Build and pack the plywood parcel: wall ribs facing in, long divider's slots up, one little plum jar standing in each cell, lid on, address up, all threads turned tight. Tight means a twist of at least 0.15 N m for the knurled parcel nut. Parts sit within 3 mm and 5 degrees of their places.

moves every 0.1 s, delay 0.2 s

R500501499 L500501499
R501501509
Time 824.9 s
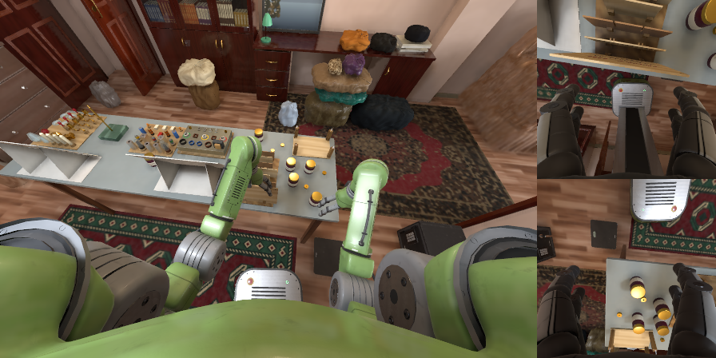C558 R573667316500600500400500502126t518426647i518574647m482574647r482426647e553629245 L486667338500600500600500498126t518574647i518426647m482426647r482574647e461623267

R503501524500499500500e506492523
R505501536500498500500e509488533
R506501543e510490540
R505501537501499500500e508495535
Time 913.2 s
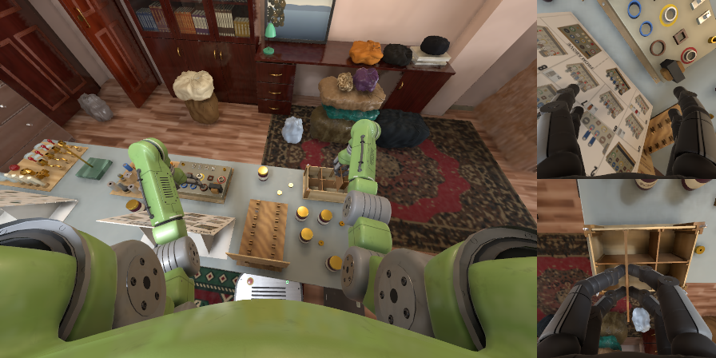C558 R589678368500600500401500512000t518494646i518507646m482507646r482495646e567616293 L417665333500600500575500566126t518574647i518426647m482426647r482574647e446622263

hold
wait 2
R499500499
hold
hold
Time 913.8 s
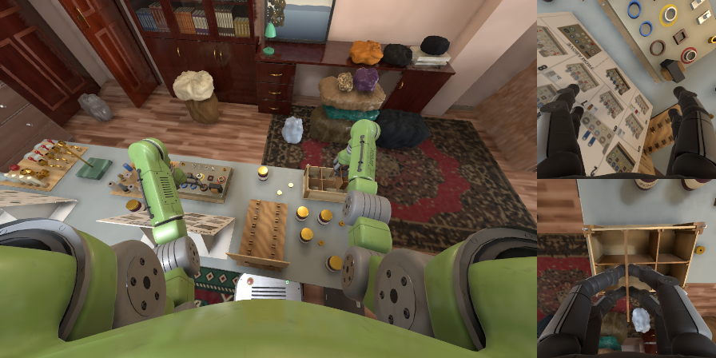C558 R589678368500600500401500512000t518494646i518507646m482507646r482495646e567616293 L417665333500600500575500566126t518574647i518426647m482426647r482574647e446622263

hold
R500503499503500500500
R501504498505501501500
R501506498504501501500
R501506498502500500500
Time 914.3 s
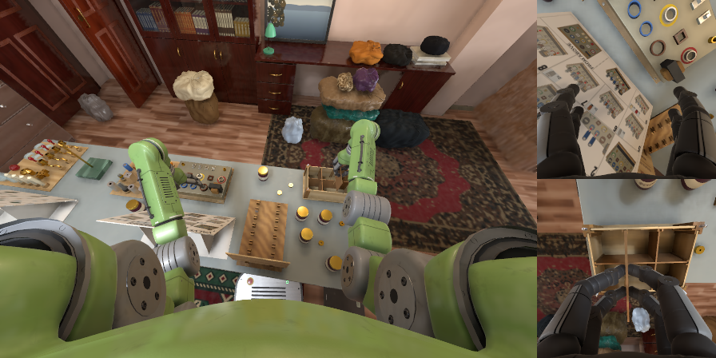C558 R588679368500600502401500512000t518494646i518507646m482507646r482495646e567618291 L417665333500600500575500566126t518574647i518426647m482426647r482574647e446622263

R500505497
R499503496
R499503497499500500500
R500504499497500500500
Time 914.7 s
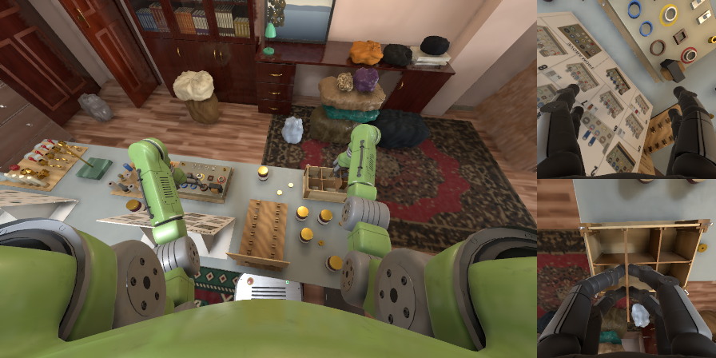C558 R589680368499600505401499512000t518494646i518507646m482507646r482495646e567619290 L417665333500600500575500566126t518574647i518426647m482426647r482574647e446622263

R500506501497500501500
R500509501497500501500
hold
hold
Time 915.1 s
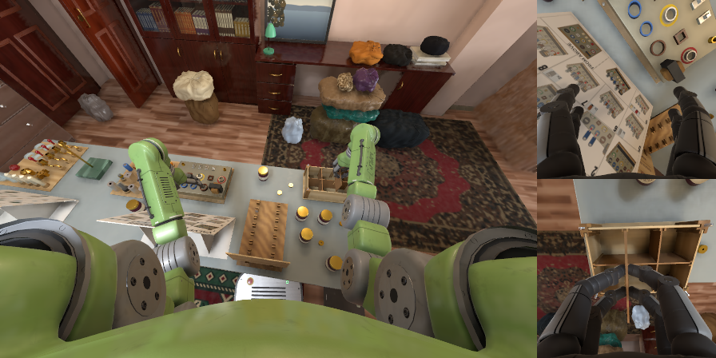C558 R589681368499600503401499512000t518495646i518507646m482507646r482495646e568618293 L417665333500600500575500566126t518574647i518426647m482426647r482574647e446622264

Ri500468479m500470482r500530481
hold
R500508499
R500505500
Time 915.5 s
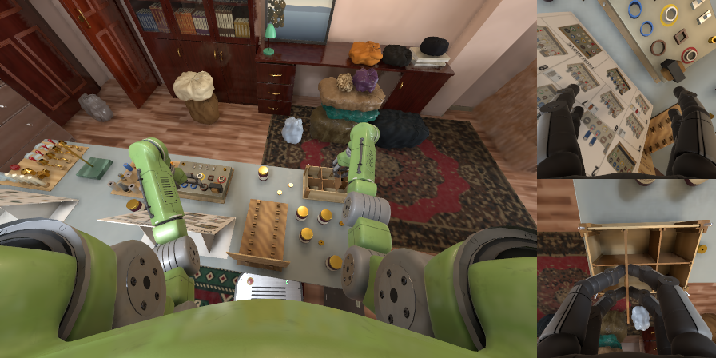C558 R589681369499600502401499512000t518494646i518507646m482507645r482495646e568618294 L417665333500600500575500566126t518574647i518426647m482426647r482574647e446622265

R500501500
R500499500
R500498500499500500500
R500498499497499500500
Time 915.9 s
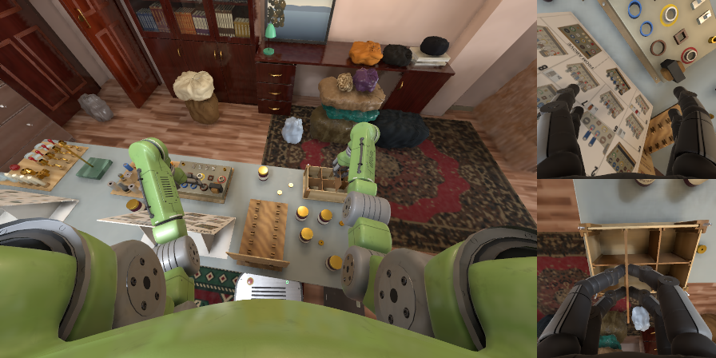C558 R589680369499600501401499512000t518494646i518507646m482507646r482495646e568617294 L417665333500600500575500566126t518574647i518426647m482426647r482574647e446622264

R499498499495499500500
R499501499496499501500
R499503499
R500504499499501500500
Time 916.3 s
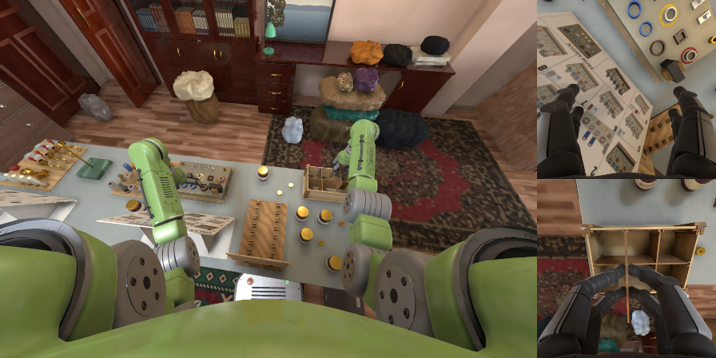C558 R589679368499600497401499511000t518494646i518507646m482507646r482495646e568616295 L417665333500600500575500566126t518574647i518426647m482426647r482574647e446622263

R501504499
R502504499499502500500
R502504498500503500500
R502504498500503500500
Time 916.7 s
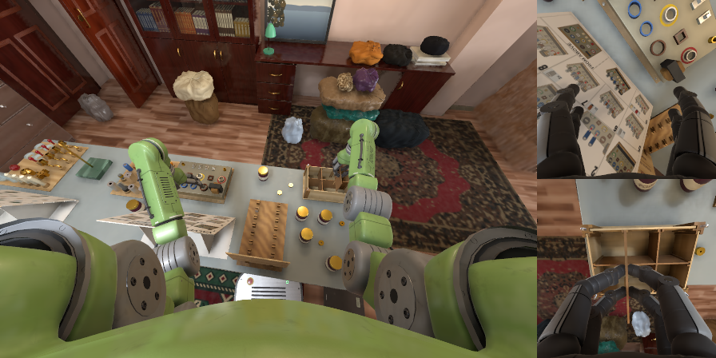C558 R589680369499600497401499512000t518494646i518507646m482507646r482495646e568615297 L417665333500600500575500566126t518574647i518426647m482426647r482574647e446622264

R502505499499503500500
R500505502499501500500
R498505504499499500500
R498506503
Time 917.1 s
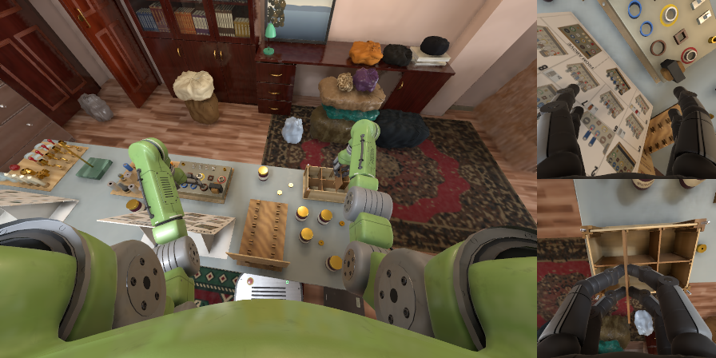C558 R590680369498600497401499516000t518494646i518507646m482507646r482495646e569615296 L417665333500600500575500566126t518574647i518426647m482426647r482574647e446622264

R499507500
R500507498500499500500
R501506497500498501500
R501506498499497501500
